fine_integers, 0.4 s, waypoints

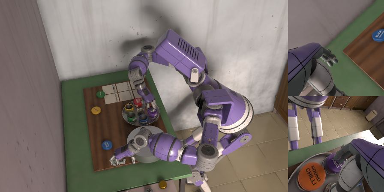R 359 -111 77, 9 -11 -99, -57 81 -14, 70, tips 14 4 124, 24 89 125, 7 89 124, -10 40 66. L 558 302 117, 0 0 -100, -99 17 0, 79, tips 15 1 125, 24 -93 126, 6 -94 126, -10 -40 66. Base. Camera 572 1262 1396, -10 -74 -67, -98 18 -5
35916,-11120,7733,-9382,29405,-2075,7020,1444,366,12439,2381,8911,12457,660,8861,12428,-1025,4029,6632,55776,30174,11673,20205,-24019,-4,7911,1462,54,12463,2402,-9318,12554,617,-9397,12574,-1016,-4011,6588,0,0,0

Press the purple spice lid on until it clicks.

35964,-11182,8220,-9283,29232,-2863,9402,1487,-582,12444,2370,10317,12461,551,10534,12574,-1027,4029,6555,55932,30141,11640,20200,-24014,-21,7925,1470,95,12463,2400,-9337,12552,614,-9415,12575,-1015,-4005,6555,-4,-7,0
